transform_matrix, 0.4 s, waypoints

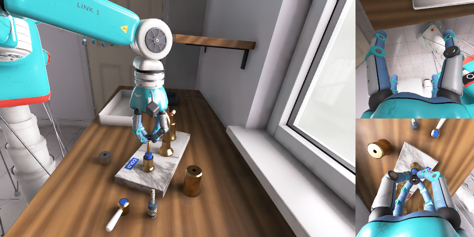R 248 -668 153, 0 -1 -100, -25 97 -1, 17, tips 0 -16 122, 15 0 123, 0 14 123, -14 0 123. L 412 74 299, 0 0 -100, 0 -100 0, 126, tips 0 73 123, 73 0 123, 0 -73 123, -73 0 123. Base. Camera 46 -966 379, 63 64 -44, 74 -67 9
right matrix: -0.968 -0.252 0.005 0.248 -0.252 0.968 -0.012 -0.668 -0.002 -0.013 -1.000 0.153; gripper: 0.017; thumb: 0.000 -0.016 0.122; index: 0.015 0.000 0.123; middle: 0.000 0.014 0.123; ring: -0.014 0.000 0.123
left matrix: 1.000 -0.001 -0.001 0.412 -0.001 -1.000 0.000 0.074 -0.001 0.000 -1.000 0.299; gripper: 0.126; thumb: 0.000 0.073 0.123; index: 0.073 0.000 0.123; middle: 0.000 -0.073 0.123; ring: -0.073 0.000 0.123
base: 0.000 0.000 0.000

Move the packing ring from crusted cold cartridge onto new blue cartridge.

right matrix: -0.968 -0.252 0.003 0.260 -0.252 0.968 -0.007 -0.646 -0.001 -0.008 -1.000 0.126; gripper: 0.002; thumb: 0.000 -0.008 0.118; index: 0.001 0.000 0.116; middle: 0.000 0.002 0.116; ring: 0.000 0.000 0.116
left matrix: 1.000 -0.001 -0.001 0.412 -0.001 -1.000 0.000 0.074 -0.001 0.000 -1.000 0.298
